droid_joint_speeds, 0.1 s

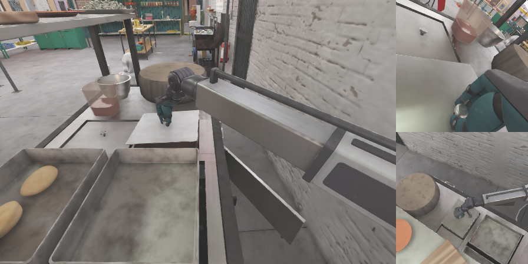R joints -41 96 299 -2 -60 3, 710 591 1050, -2 0 -100, 79 62 -1, 12, tips 17 35 122, 21 64 123, 4 59 123, -12 72 120, -28 75 107. Torso joints 670. Camera 65 493 1443, 82 -5 -57, -6 -100 -1

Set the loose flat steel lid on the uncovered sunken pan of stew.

[0.00, -0.07, -0.002, 0.00, 0.07, 0.00, 1.00, 0.000, 0.000, 0.000, 0.000, 0.000, 0.000, 0.000, 0.000, 0.000, 0.000, 0.000, 0.000, 0.000, 0.000, 0.000, 0.000]
